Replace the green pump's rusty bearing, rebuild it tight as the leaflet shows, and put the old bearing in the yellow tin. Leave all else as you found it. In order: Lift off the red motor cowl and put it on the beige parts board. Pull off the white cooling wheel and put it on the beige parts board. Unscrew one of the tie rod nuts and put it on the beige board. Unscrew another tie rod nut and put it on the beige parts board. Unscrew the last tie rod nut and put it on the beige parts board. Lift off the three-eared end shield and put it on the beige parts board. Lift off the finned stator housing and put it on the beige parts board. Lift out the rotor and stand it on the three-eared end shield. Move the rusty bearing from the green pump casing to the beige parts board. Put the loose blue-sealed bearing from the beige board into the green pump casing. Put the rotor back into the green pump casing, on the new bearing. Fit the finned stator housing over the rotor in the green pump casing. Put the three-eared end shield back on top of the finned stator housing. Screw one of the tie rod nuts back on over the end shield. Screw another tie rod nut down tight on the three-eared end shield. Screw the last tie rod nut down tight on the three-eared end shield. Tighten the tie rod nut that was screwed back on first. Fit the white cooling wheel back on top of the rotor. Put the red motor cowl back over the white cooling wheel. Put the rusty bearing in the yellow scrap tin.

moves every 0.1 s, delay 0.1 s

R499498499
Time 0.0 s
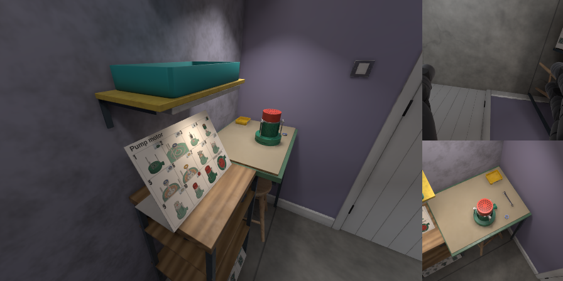C527 R690582327499600500410499544152t500408677i515590678m485590678e672486220 E526527

R498495500
R498489500e501493502
R498480500e501484502
R498474499e501479502
R499473499e501480502
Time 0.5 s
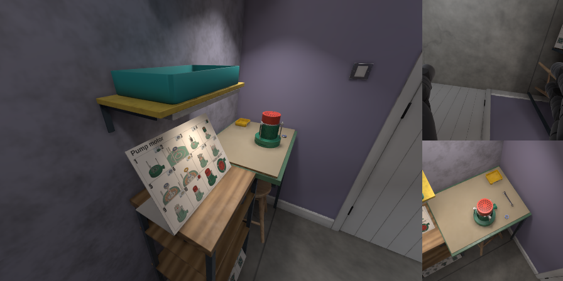C527 R690581327499600500410499544152t500408677i515590678m485590678e672487220 E526527

R499475500e501481502
R499480500e502482502
R499489499e502489502
hold
hold
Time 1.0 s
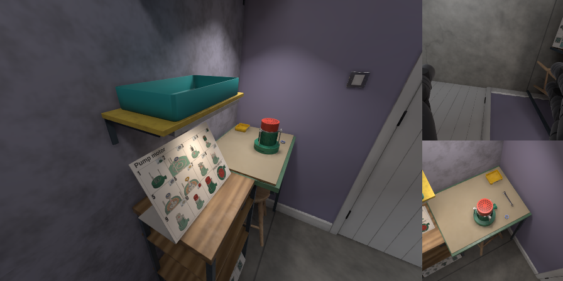C527 R690581327499600500410499544152t500408677i515590678m485590678e672486220 E526527

hold
hold
hold
R498498500 E488503
E462510
E429519
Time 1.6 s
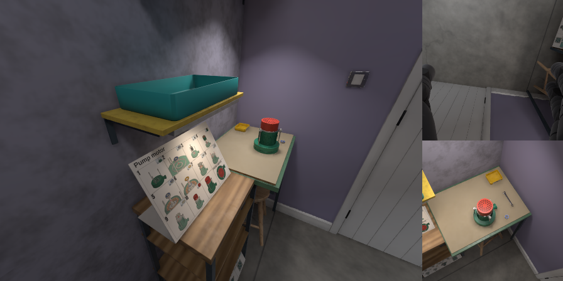C527 R689581329499600500410499543152t500408677i515590678m485590678e672486221 E525527

E402526
E392528
E403525
E433518
hold
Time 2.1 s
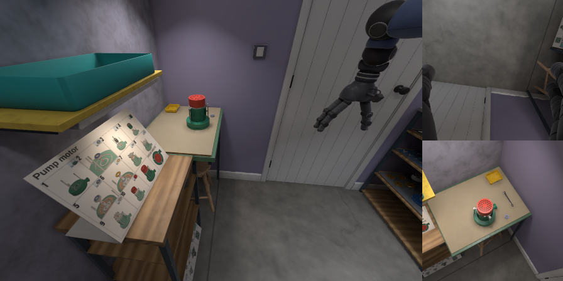C535 R624578403499600500400499498152t500408677i515590678m485590678e657483299 E499534

hold
hold
hold
hold
hold
R485496495500497500500
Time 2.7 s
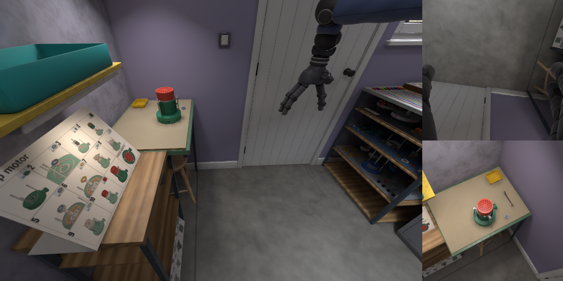C537 R601578418499600500401499486152t500408677i515590678m485590678e647482319 E492536

R469493491500494500500
R453490487500491499500e487490507
R443488485500490500500e482487508
R439488484500489500500e479487510
R438488483500488501500e478488511
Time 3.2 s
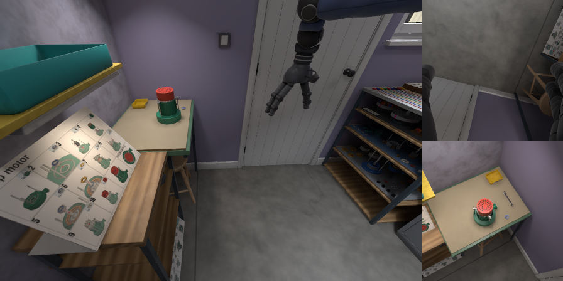C537 R580574412500600500404500472152t500408677i515590678m485590678e641478321 E492536

R439488483500488501500e476487511
R439488483500488501500e474488512
R438488483500488501500e471489513
R438488483499488501500e469488513
R438488483499488501500e467488513
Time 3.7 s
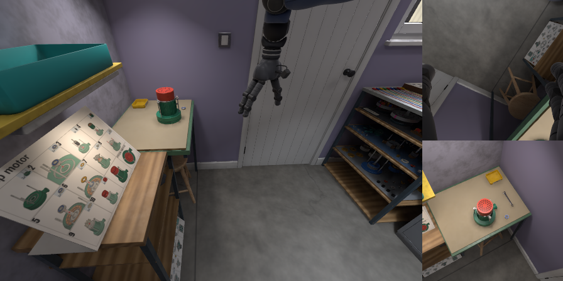C537 R548568404501600501412501452152t500408677i515590678m485590678e626469326 E492536

R438488484500488501500e466489513
R438488484500488501500e465490512
R439488483500489501500e463490512
R442488484500489501500e464490510
R448489486500490501500e466492509
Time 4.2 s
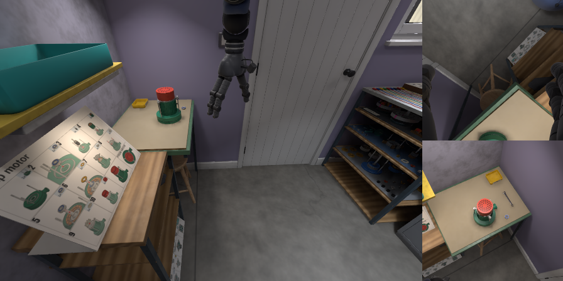C537 R516563396501600501425501434152t500408677i515590678m485590678e606462332 E492536

R460492489499492501500e474496507
R474495492499495501500
R487497496
hold
hold
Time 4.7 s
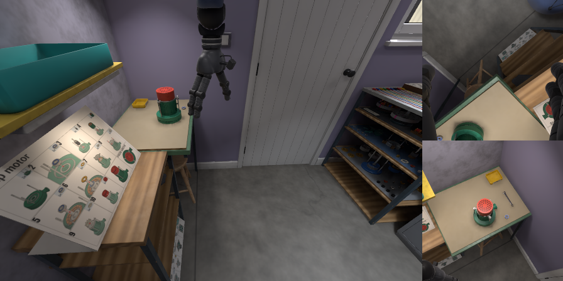C537 R501560392500600500432500427152t500408677i515590678m485590678e594458334 E492536

hold
hold
hold
R498498498
R498497497
hold
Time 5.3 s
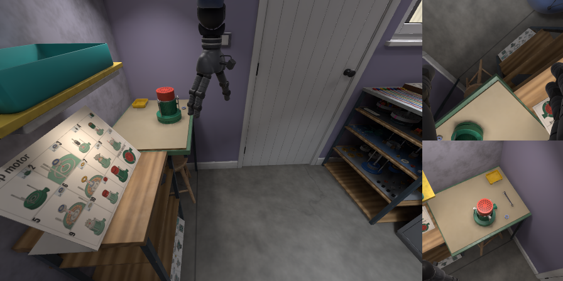C537 R501560392500600500432500427152t500408677i515590678m485590678e594458335 E492536

hold
hold
B501498501
B503493505
B507486510
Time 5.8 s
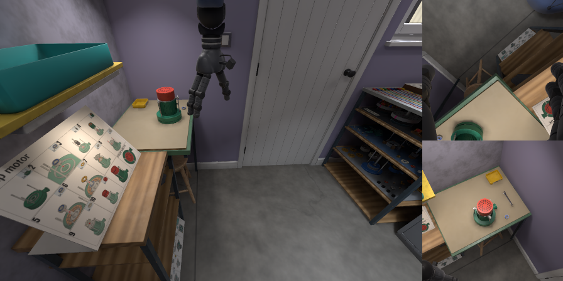C536 R501559391500600500432500427152t500408677i515590678m485590678e594458334 E492536

B511478516
B515470521
B519462526
B523457531
B525452535
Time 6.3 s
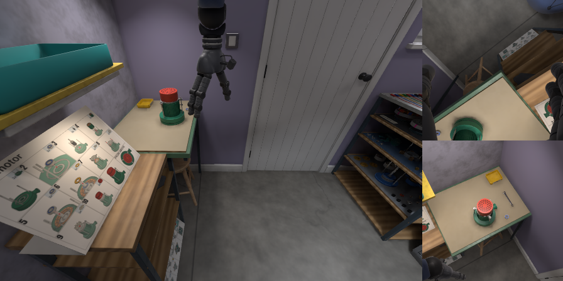C536 R501560392500600500432500427152t500408677i515590678m485590678e594458332 E492536

B527448537
B529445539
B530444540
B529444540
B528445539
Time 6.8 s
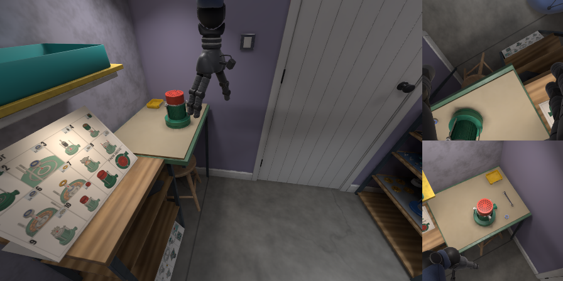C537 R501560392500600500432500427152t500408677i515590678m485590678e593458331 E492536

B527447537
B526451534
B523456531
B520461528
B516468523
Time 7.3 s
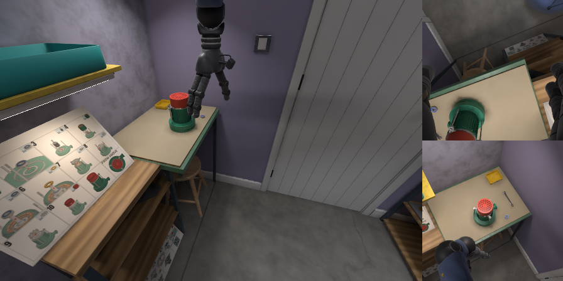C537 R500560391500600500432500427152t500408677i515590678m485590678e592458332 E492536

B512476517
B508484511
B505491506
B504495504
B509494507
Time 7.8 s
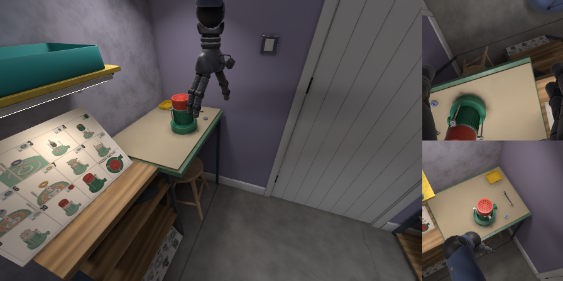C537 R500559391500600500432500427152t500408677i515590678m485590678e593458334 E492536

B516488513
B524482519
R501501502500500500500 B532477525
B539472530
B544468534
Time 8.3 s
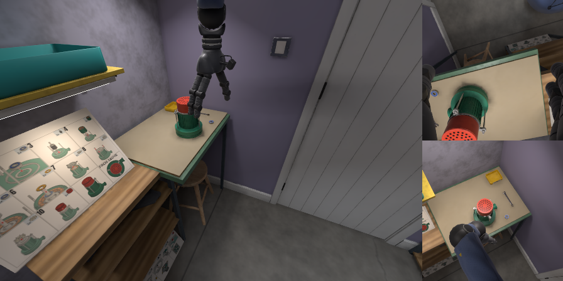C536 R501560392500600500432500427152t500408677i515590678m485590678e594458332 E492536

R499498498 B548466537
B552463540
B554461542
B554461543
B554462542
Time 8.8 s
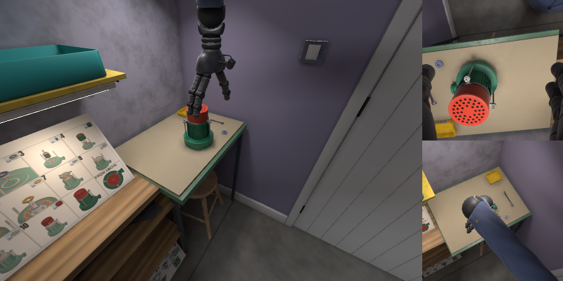C537 R501560392500600500432500427152t500408677i515590678m485590678e594458330 E492536

B552464539
B548466537
B543469534
B537473529
B530478523
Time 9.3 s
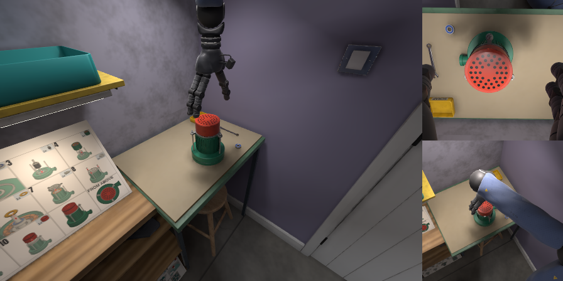C537 R500560391500600500432500427152t500408677i515590678m485590678e593458331 E492536

B523483518
B514489511
B506495505
hold
hold
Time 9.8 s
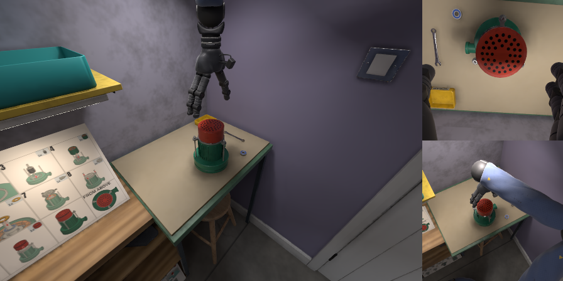C537 R500559391500600500432500427152t500408677i515590678m485590678e594458333 E492536

hold
hold
R500499500
R499498498
hold
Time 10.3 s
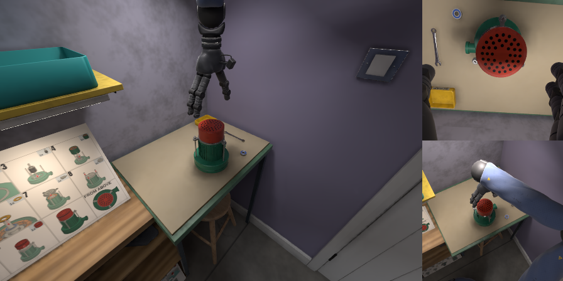C537 R501559391500600500432500427152t500408677i515590678m485590678e594458334 E492536

hold
hold
hold
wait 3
R499504497t500507500i500493500m500493500
R499510495t500512500i500488500m500488500
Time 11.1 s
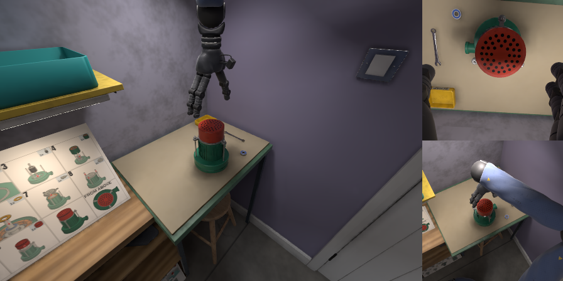C537 R501559391500600500432500427152t500408677i515590678m485590678e594458334 E492536

R499516493t500511500i500489500m500489500
R499519492t500509499i500490499m500490499
R499520491t500507500i500496500m500496500
R499519492i500496500m500496500
R499514494t500503502i500494501m500494501e503507505
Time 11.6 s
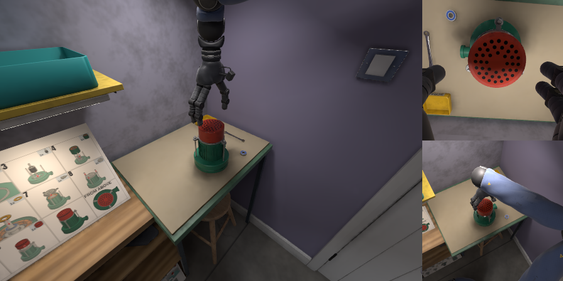C537 R501568388500600500432500427128t500424677i515574678m485574678e596462338 E492536

R499508496t500498500i500498500m500498500
R499503497t500503500i500496500m500496500
R499500498t500517501i500487501m500487501
Rt500502500i500499500m500499500
Rt500496499i500505499m500505499
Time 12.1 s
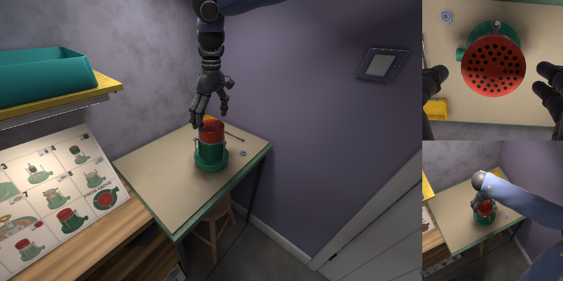C537 R500573387500600500432500427115t500430678i515568679m485568679e597464339 E492536

Rt500496498i500501499m500501499
R499503499t500502499
R499507499t500506500
R499512499t500505500
R498515499t500510500i500495500m500495500
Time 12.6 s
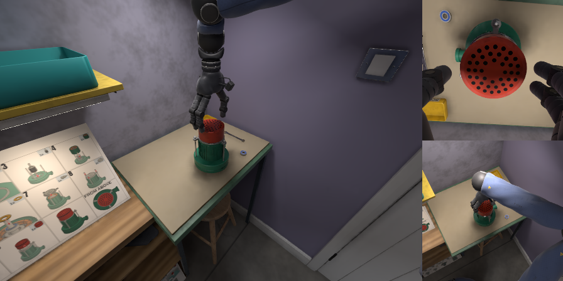C537 R500575387500600500432500427111t500432677i515566678m485566678e597465340 E492536

R499515499t500499500i500498500m500498500
R499514498t500506500i500493500m500493500
R499510498t500496500i500502500m500502500
R499506498e500503503
R499502499
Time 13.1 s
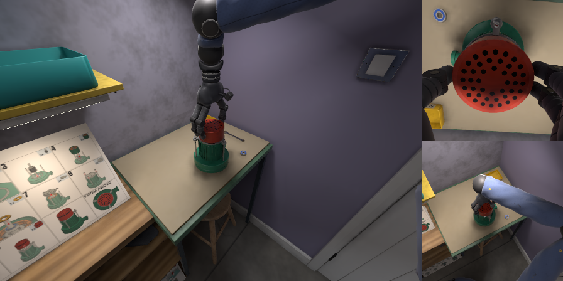C537 R500583387500600500432500427100t500438677i515561678m485561678e597469343 E492536

hold
hold
hold
hold
R499498498500498500500t500506500i500496500m500496500
Rt500513500i500488500m500488500
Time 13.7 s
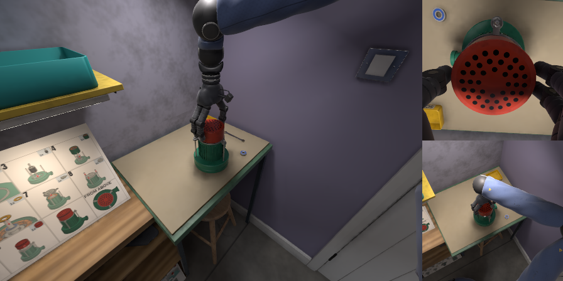C537 R500584387500600500432500426107t500434677i515564678m485564678e597469343 E492536

R499499499
R499499499500501500500t500498500i500501500m500501500
Rt500506500i500495500m500496500
R499499499500499500500t500517499i500488500m500488500
R499499499500500500500t500525498i500482499m500482499
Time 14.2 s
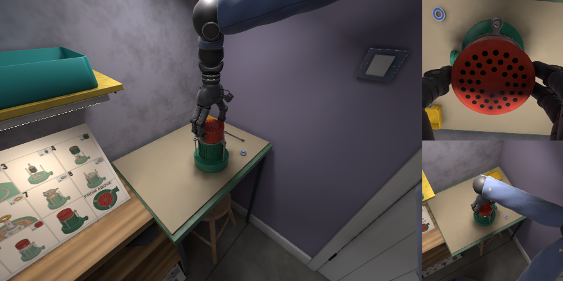C537 R500584387500600500433500426097t500439677i515559678m485559678e597469343 E492536

hold
R499497499500501500500t500526498i500479499m500479499
R499496499
R499494499500501500500
R499491499t500526497
R499488499
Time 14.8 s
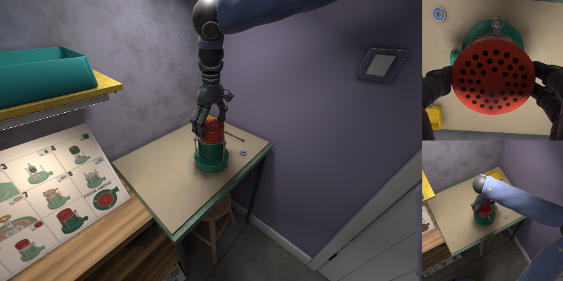C537 R500583387500600500433500426094t500441677i515558678m485558678e597469343 E492536

R499489498
R499486498
R499481499
R499476499e498489491
R498472500e496487490
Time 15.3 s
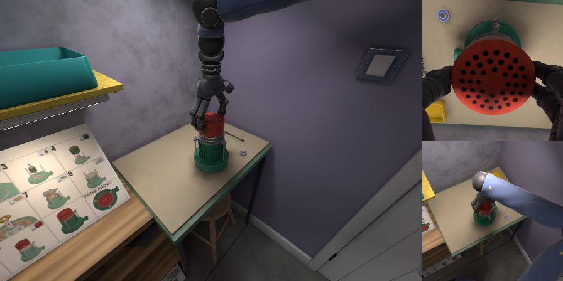C537 R500575387500600500432500426094t500441677i515558678m485558678e597466341 E492536

R493471503e491488492
R487475509
R475492520
R464510529
R458521534e452513525
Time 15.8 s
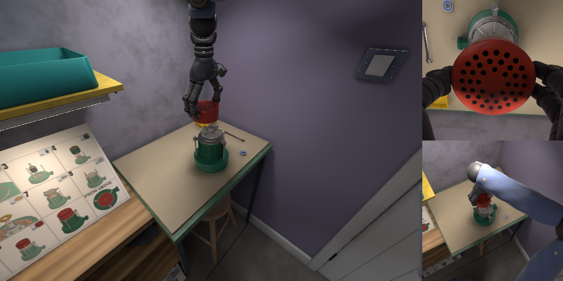C536 R493566394500600500432499426094t500441677i515558678m485558678e590461339 E492536

R458521534
R459520532
R460520532
R459521533
R458521533e448522517
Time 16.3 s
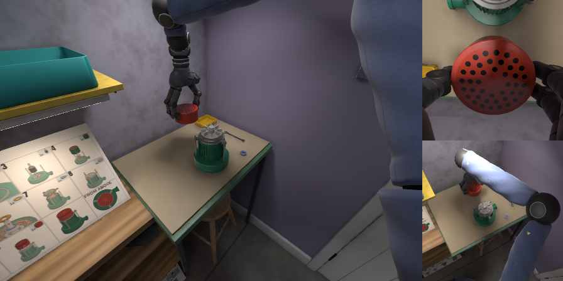C537 R471577412500600498432499427094t500441677i515558678m485558678e564469351 E492536

R458521533e447522514
R459521532
R465529527
R473539521
R485548512
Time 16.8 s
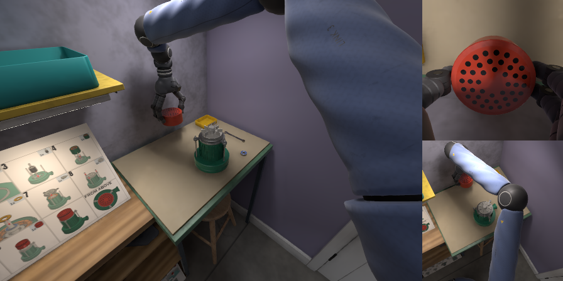C537 R451592429500600498432499427094t500441677i515558678m485558678e537481358 E492536

R495552503
R500545499e502527514
R501534498e501520510
R500521498
R500513499
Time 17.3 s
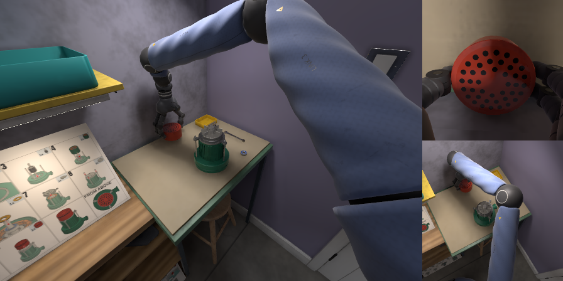C537 R449615431500600499432499427094t500441677i515558678m485558678e533496365 E492536

R499508499
R499506499
R499503499
R500502498
hold
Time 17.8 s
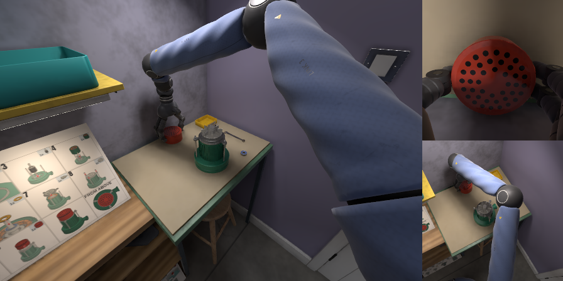C537 R448619431500600500432500427094t500441677i515558678m485558678e533499367 E492536

hold
R499499499
hold
hold
hold
R499498499
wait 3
R500499499t500518499i500485499m500486499
Rt500505500i500496500m500496500
R500500499t500499500i500501500m500501500
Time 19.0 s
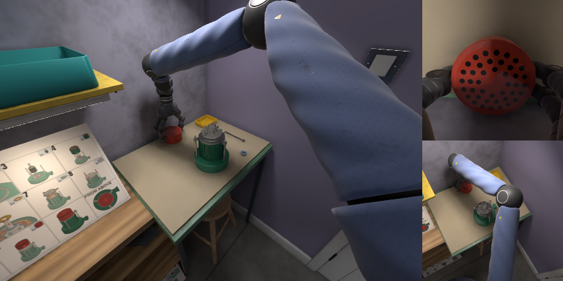C537 R448619431500600500432500427096t500440677i515559678m485558678e533499367 E492536

Rt500498500i500502500m500502500
Rt500497500i500503500m500503500
Rt500495500i500504500m500504500
Rt500491500i500508500m500508500
Rt500494500i500506500m500506500
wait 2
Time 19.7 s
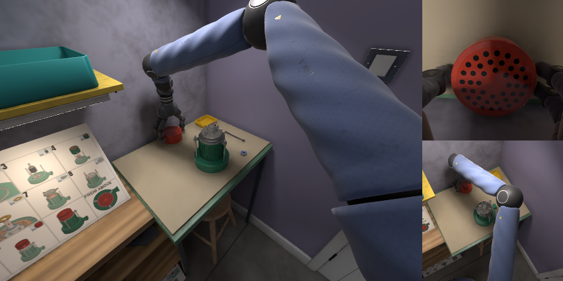C537 R449619431500600500432499427113t500431677i515567678m485566678e533499367 E492536

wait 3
R499499498500498500500
R499498498
R500495499
R500492499501501500500
R499486499501500500500
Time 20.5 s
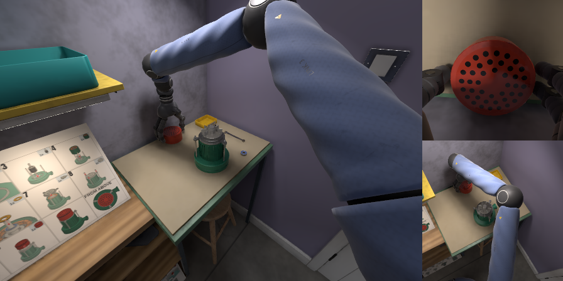C537 R449618431500600499433499425114t500431677i515567678m485567678e533498367 E492536

R499482499500499500500
R499479499500500500500
R499481499500502499500
R499487499
hold
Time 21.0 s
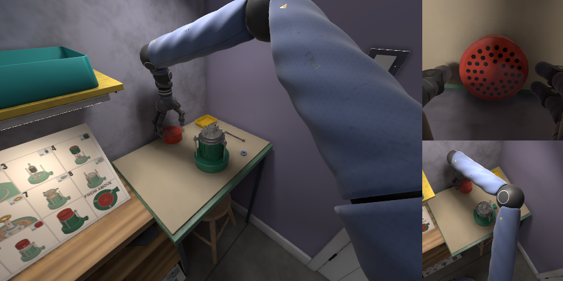C537 R449610431500600500433500426114t500431677i515567678m485567678e534494365 E492536

hold
hold
hold
R499491499t500508500i500495500m500495500
R501484498t500515500i500488500m500488500
R507479493t500513500i500488500m500488500
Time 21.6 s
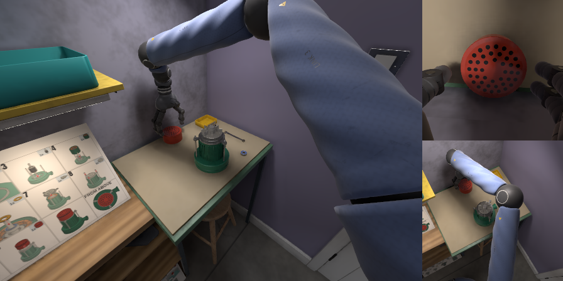C537 R448608431500600500432500426111t500433677i515567678m485566678e533493364 E492536

R513478487t500507500i500488500m500488500
R518479483i500488499m500488499e521484494
R521483482t500502500i500488495m500488495e524485495
R521485481499500500500t500505500i500488490m500488489e525488496
R521486480t500509497i500486483m500487483e526490496
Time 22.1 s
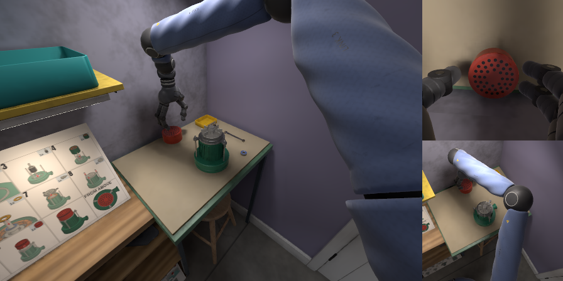C537 R456598425500600501432501426079t500445677i515547676m485547677e543484361 E492536

R522487480t500511491i500488487m500489487e526490495
R522486480t500512487i500490493m500490493e525490494
R522487480t500513485i500490498m500490498e525491494
R521487480t500510490i500494500m500495500
R521487480t500507495i500494500m500495500
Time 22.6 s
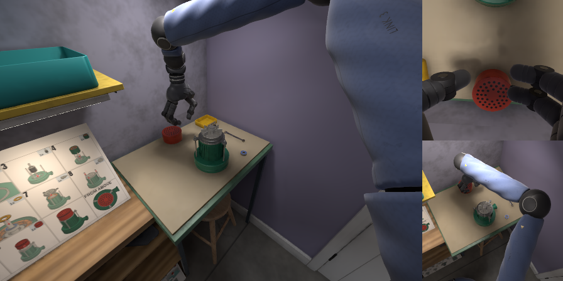C537 R468591415500600500432500426044t500462664i515529661m485529660e559477357 E492536

R521486481t500505499i500497500m500496500
R522486481t500505500
R522487480t500505500m500498500
R522487480e524491490
R522487480t500504499i500498499m500499499e523491489
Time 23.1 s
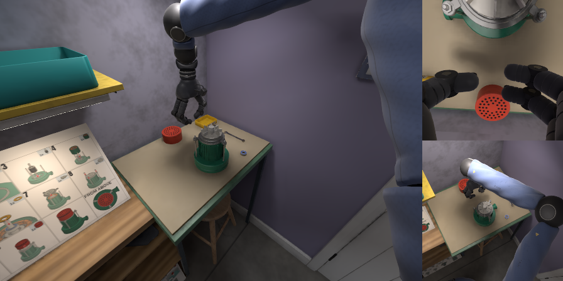C537 R480585405500600501432500426028t500472659i515523660m485523660e574472352 E492536

R521487480t500503500i500499500m500500499
R522487480t500502499i500498499m500498499
R522487480t500501500i500501500m500500501
R521487480i500501500
R520489481m500501501
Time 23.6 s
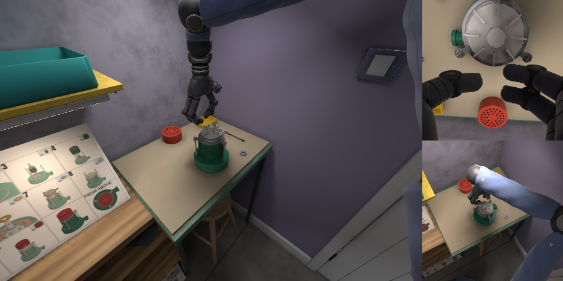C537 R492578394500600500432500426023t500476658i515522660m485522659e588468345 E492536

R518492483e519496489
R512498488
R505503494
R501503498
hold
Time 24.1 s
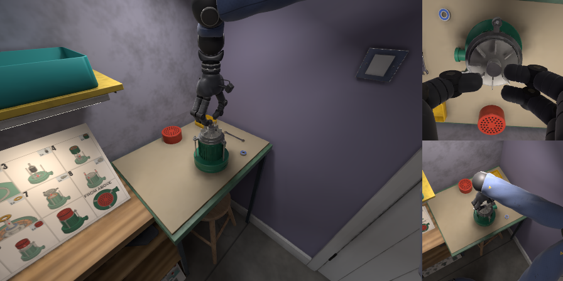C537 R500576388500600500432500426024t500476658i515523660m485522660e597466341 E492536

hold
hold
R499502498500492500500
R499505498500482500500
R499509499500476500500
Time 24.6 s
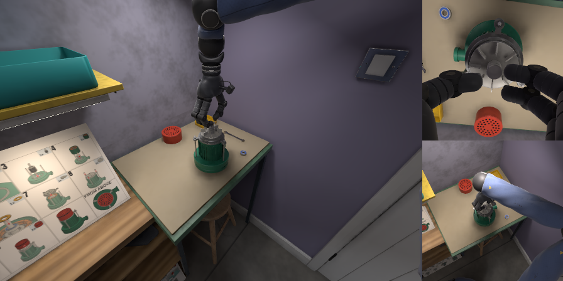C537 R501578387500600500439500421024t500476658i515523660m485522660e597466341 E492536

R499511499500475500500e498500502
R499511498500483500500
R499509498500493500500
R499507498
R500505499
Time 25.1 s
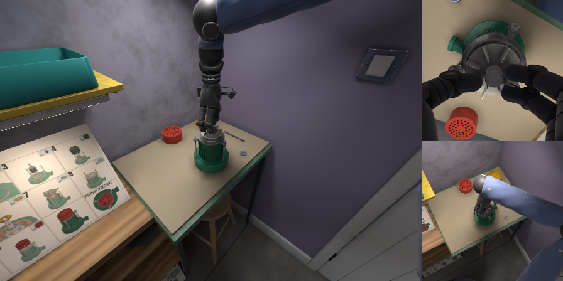C537 R500584387500600499464499407024t500476658i515523660m485522660e596467342 E492536

hold
hold
hold
R499499499501499500500t500504500i500496500m500496500
R499499499501498500500t500505500i500495500m500495500
R499499498500499500500
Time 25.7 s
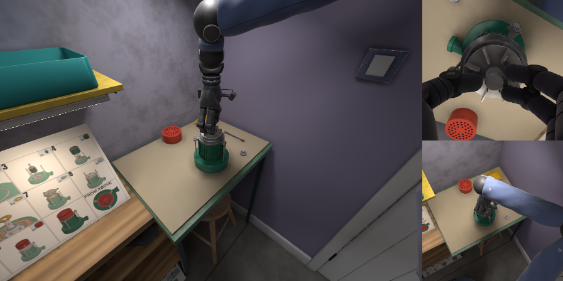C537 R500585387500600500465500406023t500477658i515522660m485522660e596468343 E492536

R499499499500501500500t500503500i500495500m500495500
R499499499500500500500t500500499i500499499m500499499
Rt500504497i500496498m500495498
Rt500509494i500492495m500492495
R499499499500501500500t500511494i500491495m500491495
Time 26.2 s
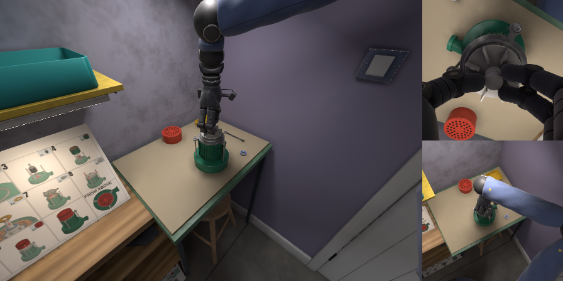C537 R500585387500600500466500406016t500480658i515519660m485518660e596468343 E492536

Rt500511495i500490495m500490495
R500498499501499500500
R499498499501499499500
R499498499500502499500
R499497499
